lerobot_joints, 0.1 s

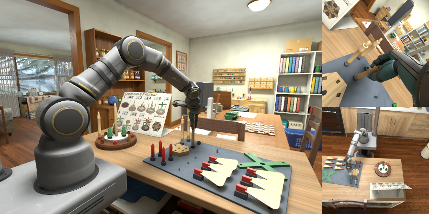R joints 14 41 -6 80 38 31 -54, 621 -118 961, 0 -1 -100, 99 15 0, 15, tips 13 26 105, 20 53 106, 5 53 106. Torso joints 579. Base. Camera -141 -425 1190, 82 54 -16, 55 -83 0
{"j1.pos": 13.6, "j2.pos": 40.6, "j3.pos": -5.8, "j4.pos": 79.7, "j5.pos": 38.1, "j6.pos": 30.9, "j7.pos": -53.8, "grip.pos": 18, "thumb_x.pos": 12.5, "thumb_y.pos": 26.0, "thumb_z.pos": 104.7, "index_x.pos": 20.1, "index_y.pos": 53.5, "index_z.pos": 105.5, "middle_x.pos": 5.0, "middle_y.pos": 53.1, "middle_z.pos": 105.8, "t1.pos": 578.7, "forward.pos": 0.0, "left.pos": 0.0, "turn_left.pos": 0.0}

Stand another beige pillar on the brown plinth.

{"j1.pos": 13.7, "j2.pos": 40.6, "j3.pos": -5.8, "j4.pos": 79.7, "j5.pos": 38.1, "j6.pos": 30.9, "j7.pos": -53.8, "grip.pos": 6, "thumb_x.pos": 12.5, "thumb_y.pos": 30.9, "thumb_z.pos": 104.9, "index_x.pos": 20.1, "index_y.pos": 47.5, "index_z.pos": 105.5, "middle_x.pos": 5.0, "middle_y.pos": 47.1, "middle_z.pos": 105.8, "t1.pos": 578.6, "forward.pos": 0.0, "left.pos": -0.1, "turn_left.pos": 0.0}
